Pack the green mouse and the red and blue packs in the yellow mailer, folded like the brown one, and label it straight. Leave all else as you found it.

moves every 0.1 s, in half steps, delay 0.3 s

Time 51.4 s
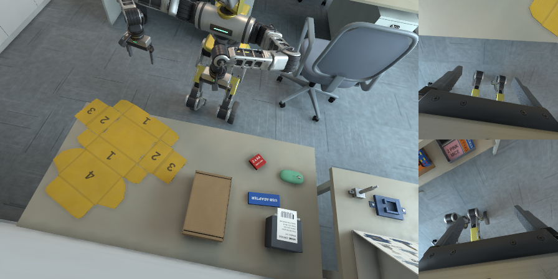C562 R433697463500600500406500534110e410654530 L521690407500600500406500534110e591647421

hold
E510500
E534499
E567498
E598497
E617497
E619497
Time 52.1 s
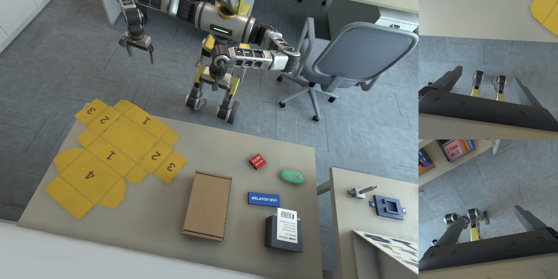C562 R433697463500600500406500534110e410654530 L521690407500600500406500534110e591647421

E604497
E574498
hold
hold
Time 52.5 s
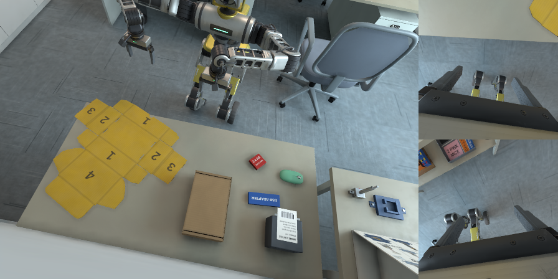C562 R433697463500600500406500534110e410654530 L521690407500600500406500534110e591647421

hold
hold
hold
hold
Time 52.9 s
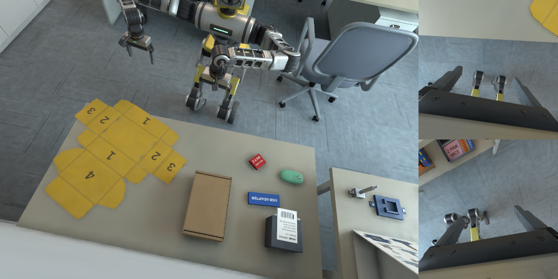C562 R433697463500600500406500534110e410654530 L521690407500600500406500534110e591647421

hold
R500496500 L500496500
R500486500e500486500 L500486500e500486500
R500470500e500470500 L500470500e500470500
R500458500e500460500 L500458500e500460500
R500450500e500456498 L500450500e498456502
R500452500e500458500 L500452500e498456500
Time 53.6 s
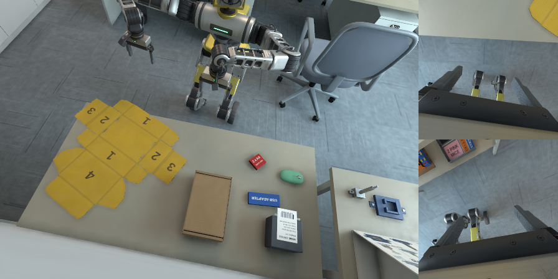C562 R433696463500600500406500534110e410653530 L521689407500600500406500534110e591645421

R500456500e500458500 L500456500e500458500
R500462500e500458500 L500462500e500460500
R500460500e500460500 L500462500e500460500
R500460500e500460500 L500460500e500460500
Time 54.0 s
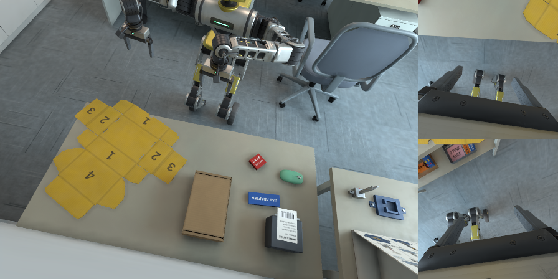C562 R433685463500600500406500534110e410643530 L521678407500600500406500534110e591636421

R500462500e500460500 L500462500e500460500
R500462500e500460500 L500462500e500460500
R500464500e500462500 L500466500e502462500
R500476500e498468502 L500476502e502468498
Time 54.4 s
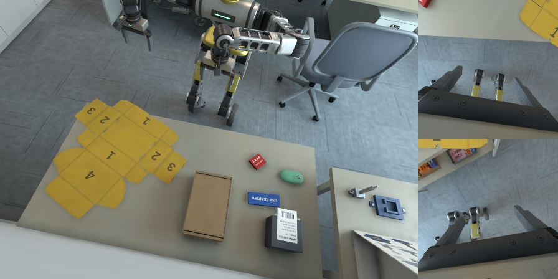C562 R433676463500600500406500534110e410634530 L521670407500600500406500534110e591627421

hold
hold
L500500498
hold
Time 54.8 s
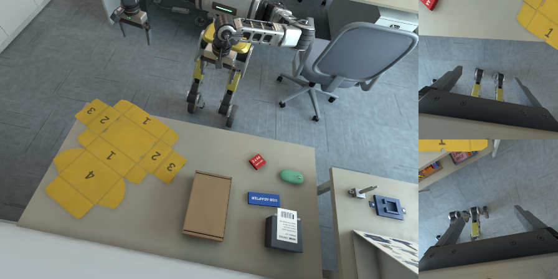C562 R433669463500600500406500534110e410626530 L521663407500600500406500535110e591619421

R500498500
E495503
E477518
E452540
